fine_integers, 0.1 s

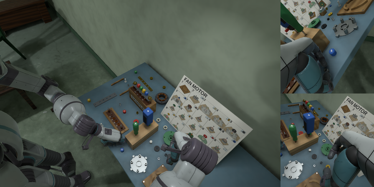R 535 -384 228, -30 7 -95, 76 62 -20, 15, tips 24 33 133, 26 83 135, 8 54 93. L 372 -116 0, 0 1 -100, -90 44 0, 8, tips 24 -38 133, 26 -78 135, 9 -54 93. Base. Camera 286 -554 999, 32 53 -79, 84 -55 -2
53499,-38373,22770,-12511,-25387,1014,1520,2443,3303,13329,2582,8304,13490,816,5421,9278,37163,-11613,-36,-16670,26575,49,787,2375,-3788,13311,2617,-7812,13518,885,-5417,9318,0,0,0

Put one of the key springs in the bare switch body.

53502,-38391,22803,-12513,-25389,1015,1546,2413,3222,13293,2575,8319,13496,896,5440,9264,37173,-11619,-75,-16665,26572,65,464,2375,-4138,13311,2615,-7469,13524,885,-5421,9333,-2,-10,-3
